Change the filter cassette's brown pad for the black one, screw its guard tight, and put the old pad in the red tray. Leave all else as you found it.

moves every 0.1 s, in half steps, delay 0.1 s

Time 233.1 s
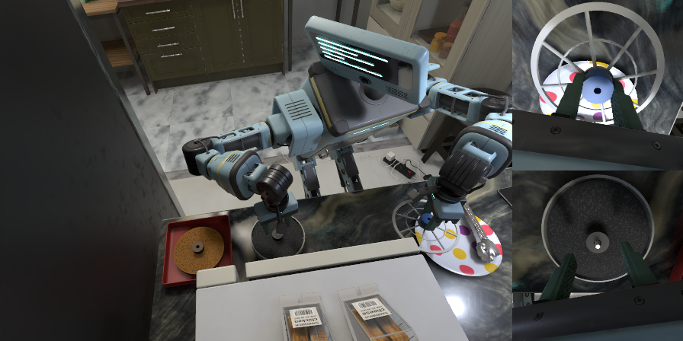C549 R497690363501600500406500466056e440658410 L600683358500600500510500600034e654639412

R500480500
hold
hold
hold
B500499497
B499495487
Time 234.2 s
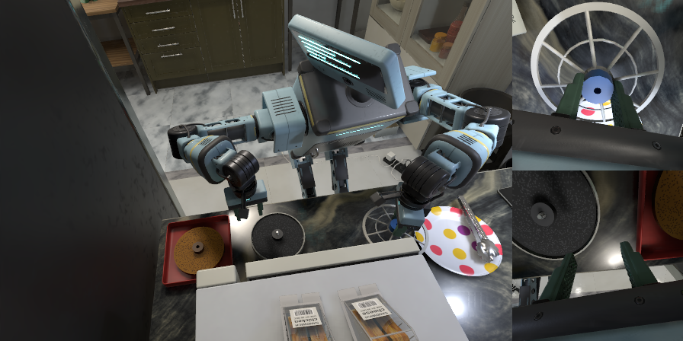C549 R468687376500600500402501482056e420657432 L569684354500600500526500597034e631639398

B492473428
B492473427
B493474430
B493477436
B494480444
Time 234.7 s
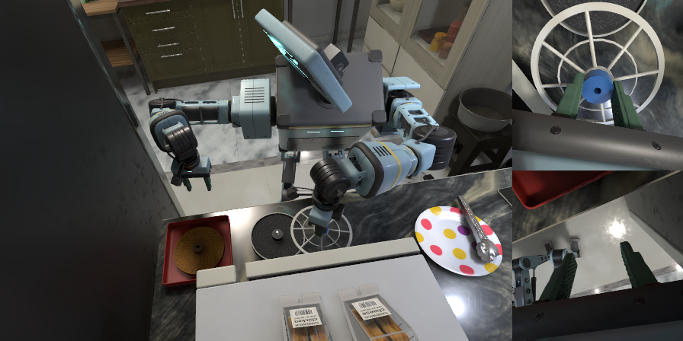C549 R430687403501600500400501506056e400657465 L523683358500600500549500587034e598639386

B496484455
B497488468
B498493483
hold
hold
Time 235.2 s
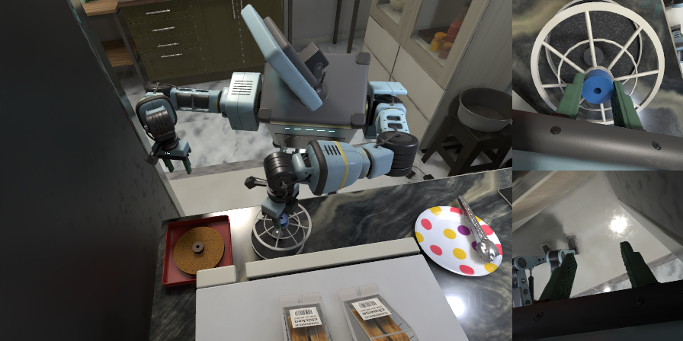C549 R414687421501600500402501519056e390657490 L500683364500600500559500581034e575639383

hold
hold
hold
hold
hold
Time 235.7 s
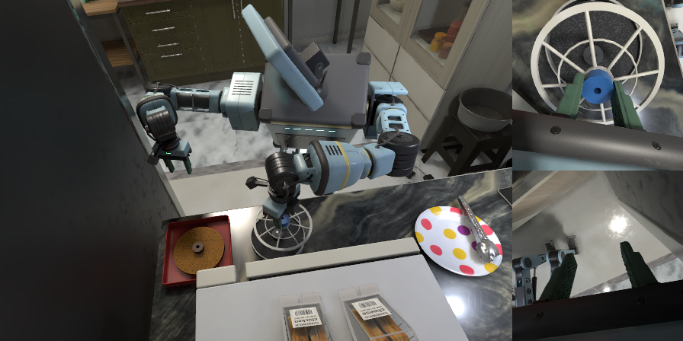C549 R415687421500600500402501519056e391657490 L501683364500600500559500581034e575639383

L492508500500486500500
L482520500500472500500
L479538501500456500500
L484550500500446500500
L492546498500450500500
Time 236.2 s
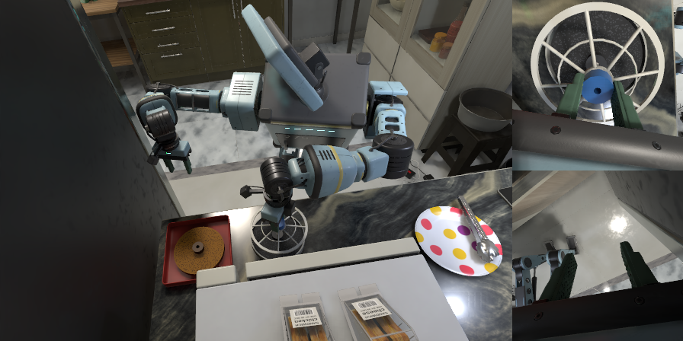C549 R414687421500600500402501519056e391656490 L497689364500600500537500593034e572641383

L496530499500464500500
L500514500500482500500
L500504500500494500500
hold
hold
